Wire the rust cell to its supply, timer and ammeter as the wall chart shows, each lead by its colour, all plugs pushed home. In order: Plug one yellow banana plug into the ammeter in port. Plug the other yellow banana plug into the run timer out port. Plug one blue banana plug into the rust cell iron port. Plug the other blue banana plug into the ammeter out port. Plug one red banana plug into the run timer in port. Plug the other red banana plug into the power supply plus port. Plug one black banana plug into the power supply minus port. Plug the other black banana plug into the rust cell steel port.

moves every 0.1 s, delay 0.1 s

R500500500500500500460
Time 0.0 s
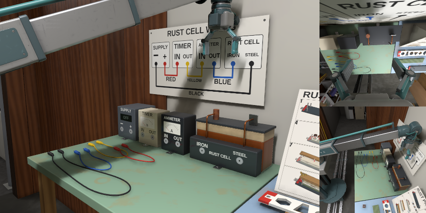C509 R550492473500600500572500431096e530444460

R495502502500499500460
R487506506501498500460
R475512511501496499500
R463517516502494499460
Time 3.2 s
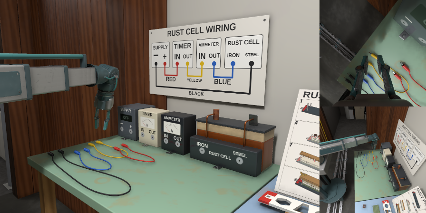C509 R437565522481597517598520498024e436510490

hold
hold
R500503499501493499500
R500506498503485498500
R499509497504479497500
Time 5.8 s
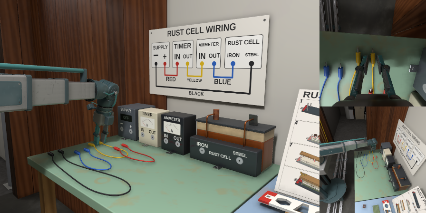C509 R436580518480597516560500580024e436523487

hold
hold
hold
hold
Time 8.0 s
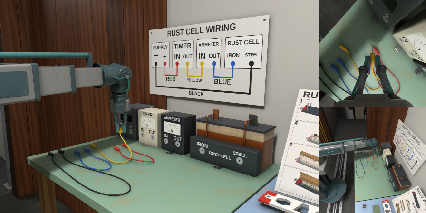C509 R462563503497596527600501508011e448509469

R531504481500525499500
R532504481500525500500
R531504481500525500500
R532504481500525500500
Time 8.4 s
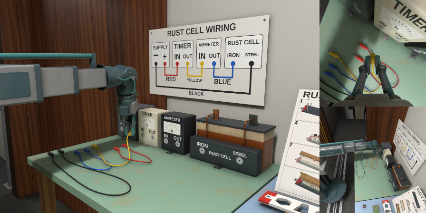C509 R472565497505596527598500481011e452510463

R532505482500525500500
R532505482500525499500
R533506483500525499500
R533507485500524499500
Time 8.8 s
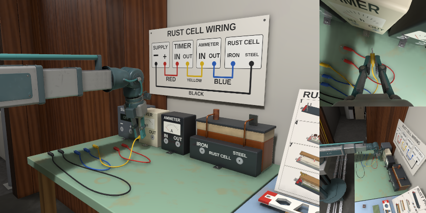C509 R482566491512596525589500455011e458511459

R534508487500523500500
R534510490501521500500
R530512497500515500500
R524512502
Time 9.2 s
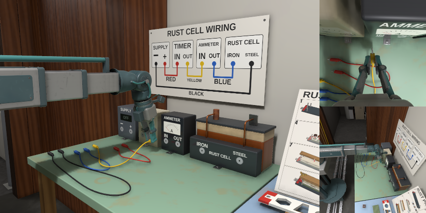C509 R493569487518596521575500434011e464513458

R516509505
hold
hold
hold
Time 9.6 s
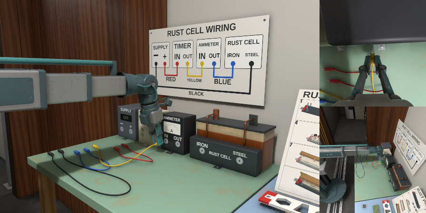C509 R498572488519596520572500431011e469516459

hold
R502500502
R504500505
R507500508
R508500509
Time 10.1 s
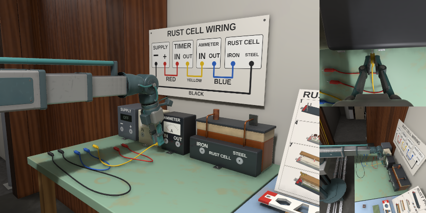C509 R499572489519596520572500431011e470516460

R509500510
R509500510
R509500510
R510500511501500499500
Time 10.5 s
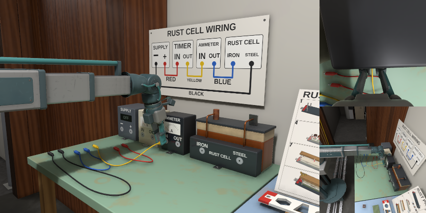C509 R501572492519596520572500431011e472516463

R508500509
hold
R502500502
R498500498
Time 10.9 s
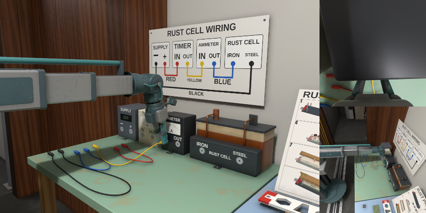C509 R502572493519596519572500431011e474516465

R497500497
hold
hold
R498500497500500501513
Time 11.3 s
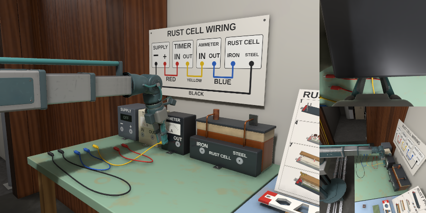C509 R502572493520596521572500431011e473516464

hold
hold
hold
hold
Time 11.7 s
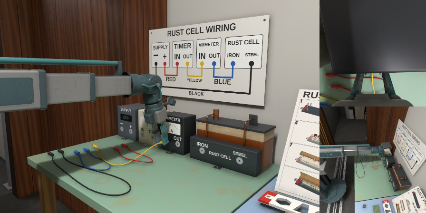C509 R502572492519596521572501431024e473516463

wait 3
R496493498
R490486495500499500500
R478479495500494500500
R466478497501487501500
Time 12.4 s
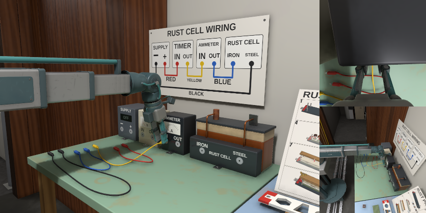C509 R500569492519596521572501431024e472515462

R454483502501482503500
R447489506501478504500
R443495510501477504500
R441498513501476504500
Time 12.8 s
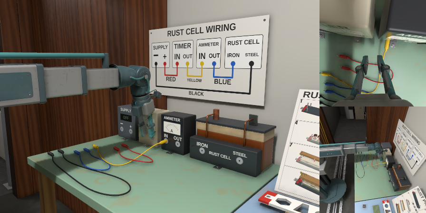C509 R486564492512596525584503446024e463510460

R440501514500476504500
R440501514500476504500
R440502514500477504500
R441503514499477504500
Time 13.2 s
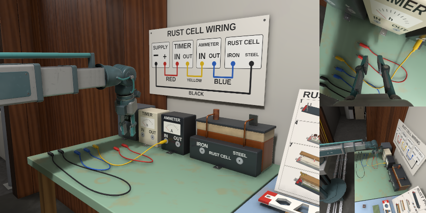C509 R467564497502596527595507470024e452510462

R441504514499477504500
R442506514499476504500
R443509513498477504500
R448511512498479503500
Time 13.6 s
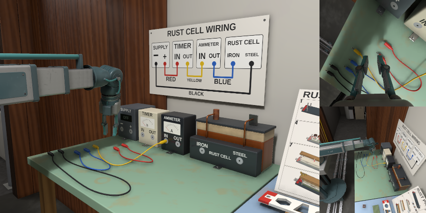C509 R448566501491596525599510495024e441511466

R456512510498482503500
R466511508499486502500
R479508505499491501500
hold
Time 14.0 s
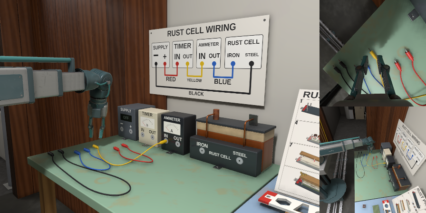C509 R435569505485597521598513514024e432513471

hold
R499500500
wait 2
R501503499502492499500
R502506499503484497500
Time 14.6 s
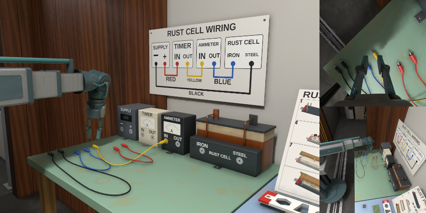C509 R433570505484597520598513516024e430514472

R503509499504478496500
R503510499504476496500
R503510499504475495500
R503510499504475495500
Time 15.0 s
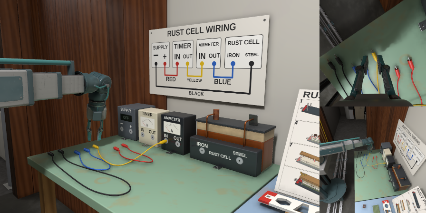C509 R434572505483597520593509535024e431516472

R503510498504475495500
R503511498504476496500
R502514499503483497500
R502516499
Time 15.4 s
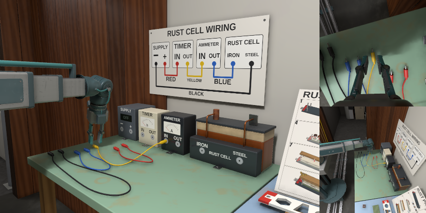C509 R435575504483597519580502560024e432519472

R501513500
hold
R500503500
hold
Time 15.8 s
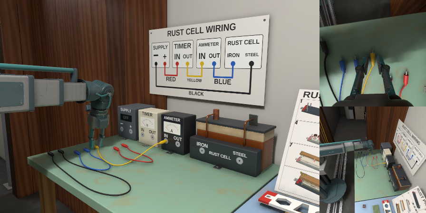C509 R435580504483597520575500566024e432523471

hold
hold
R500500500500499500476
hold
hold
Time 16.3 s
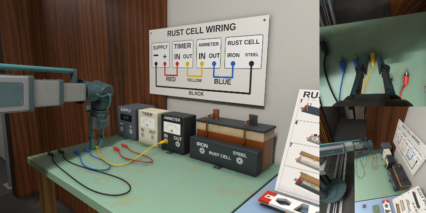C509 R435580504483597519575500566022e432523471

hold
hold
hold
hold
hold
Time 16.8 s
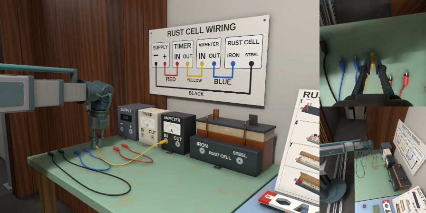C509 R435580504483597519575500567011e432523471

R503492500500504500500
R506484500500508500500
R511478499500514500500
R514476499500520500500
R518477498500523500500
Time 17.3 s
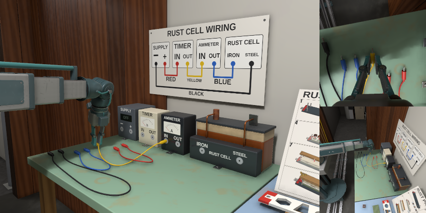C509 R437576504484597521579500561011e433520471

R521479498501525500500
R524483497501525500500
R526486497501526500500
R528490496500526500500
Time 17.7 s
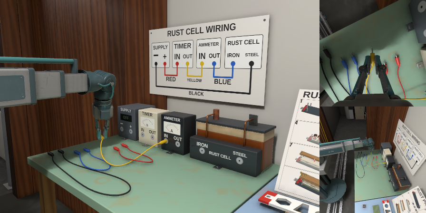C509 R443569503490596525592500539011e435514468

R529493496500526500500
R530496495500526500500
R530498495501526500500
R530500495501526500500
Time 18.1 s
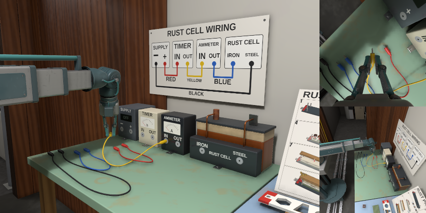C509 R452566502497596527599500511011e440512466

R530501495501525500500
R530502495500525500500
R531503495500525500500
R531504496500526499500
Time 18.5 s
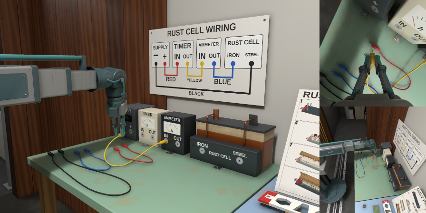C509 R461566500504596527599501483011e444512465

R530504497500526499500
R530504497500526499500
R530505498501526500500
R530506500501526500500
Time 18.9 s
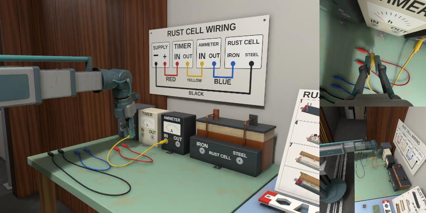C509 R471568499512596525590500456011e449513465

R530507502500524499500
R527508506500518499500
R523508509500511499500
R515506508
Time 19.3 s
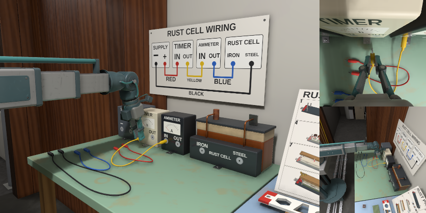C509 R480570499519596521575500434011e454515468

R508504505
hold
hold
hold
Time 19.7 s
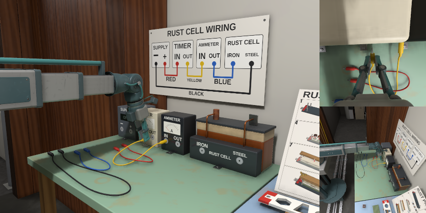C509 R484571501520596521572500431011e457516470

R503500503
R505500506
R507500508
R508500509
R509499509
